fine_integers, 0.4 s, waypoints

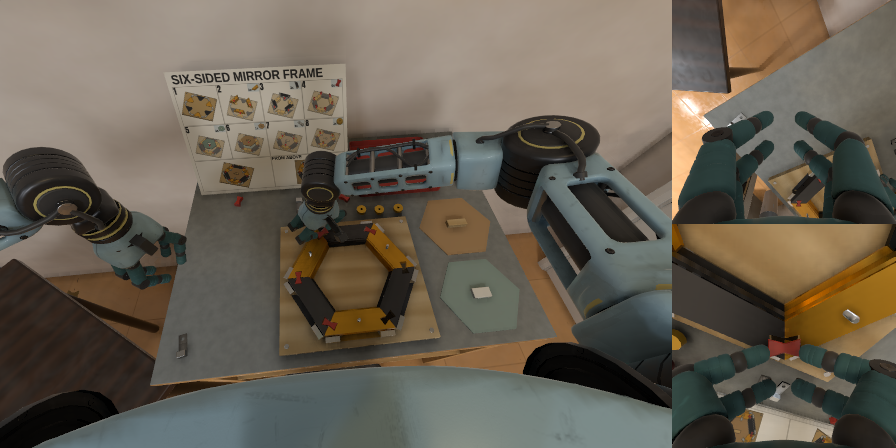R 457 12 36, 15 9 -99, -52 86 0, 24, tips 19 -19 109, 19 20 109, -19 15 107, -19 -15 107. L 340 294 141, 0 0 -100, 87 -49 0, 21, tips 19 19 131, 19 -19 131, -19 -19 131, -19 19 131. Base. Head -5 58. Camera 122 -4 587, 53 -5 -85, -9 -100 0
45655,1210,3632,-8004,28635,659,2351,1858,-1929,10873,1857,2042,10887,-1857,1452,10699,-1857,-1541,10698,33961,29369,14070,-27084,-15913,-22,2126,1852,1885,13117,1857,-1862,13133,-1857,-1908,13098,-1857,1921,13139,0,0,0,-882,10118

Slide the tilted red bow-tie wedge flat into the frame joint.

45738,-1070,3690,-8003,28639,661,811,1858,-1576,10736,1857,1539,10651,-1857,1548,10698,-1857,-1636,10698,33961,29353,14070,-27084,-15913,-23,2128,1852,1890,13114,1857,-1871,13128,-1857,-1916,13093,-1857,1929,13134,6,0,-3,-880,10118
